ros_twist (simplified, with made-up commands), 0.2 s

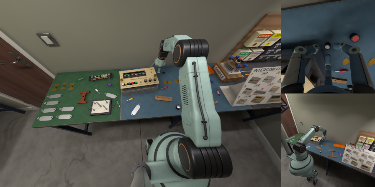R 645 -4 52, 0 10 -99, -59 -80 -8, 33, tips 0 -24 146, 21 12 146, -21 12 146. Base. Head -5 60. Camera 35 204 713, 50 -4 -87, -9 -100 0

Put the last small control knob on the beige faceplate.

twist: {linear: {x: -0.024, y: 0.011, z: -0.049}, angular: {x: 0.00, y: 0.00, z: 0.00}}
gripper: {position: 0.033}
thumb: {thumb_x: 0.000, thumb_y: 0.000, thumb_z: 0.000}
index: {index_x: 0.000, index_y: 0.000, index_z: 0.000}
middle: {middle_x: 0.000, middle_y: 0.000, middle_z: 0.000}
cmd_vel: {linear: {x: 0.000, y: 0.000}, angular: {z: 0.00}}
head: {pan: 0.00, tilt: 0.00}
